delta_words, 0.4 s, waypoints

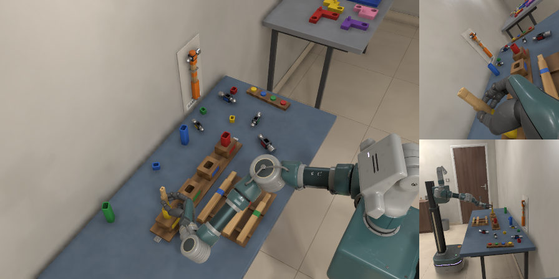R -193 1144 748, -82 20 54, 55 3 83, 15, tips 22 32 124, 24 63 125, 4 62 124, -10 43 56, -22 42 50. Base. Camera 1304, -3 74 67, 100 4 0

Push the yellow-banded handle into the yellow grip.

R right 8 near 5 tipaway 0 open 2t500498500i500501500m500501500r500500500l500500500 B500500500
